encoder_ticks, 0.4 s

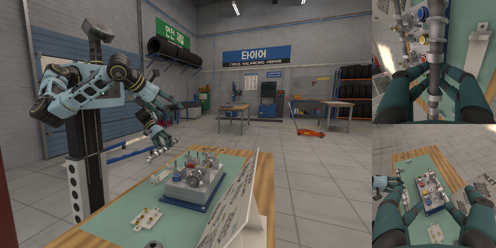R joints 49 35 -22 85 85 -84 47, 594 -167 399, 29 73 -63, 93 -37 0, 112, tips 19 -66 131, 19 66 131, -19 29 131, -19 -29 131. L joints 21 23 -60 115 -6 -86 64, 460 53 175, 65 1 -76, -76 0 -65, 12, tips 18 15 132, 19 -13 131, -19 -13 130, -19 14 130. Torso joints 866. Base. Camera 961 -772 463, -42 89 -17, 91 42 -1
2601,2446,1802,3013,3011,1091,2583,112,19,-66,131,19,66,131,-19,29,131,-19,-29,131,2292,2311,1360,3352,1975,1068,2772,12,18,15,132,19,-13,131,-19,-13,130,-19,14,130,866,0,0,2048

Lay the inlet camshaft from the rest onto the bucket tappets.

2599,2449,1803,3021,3012,1090,2587,111,19,-66,131,19,66,131,-19,29,131,-19,-29,131,2433,2194,1414,3107,2057,1151,2697,0,19,-5,122,19,11,119,-19,8,119,-19,-10,118,867,0,0,2048
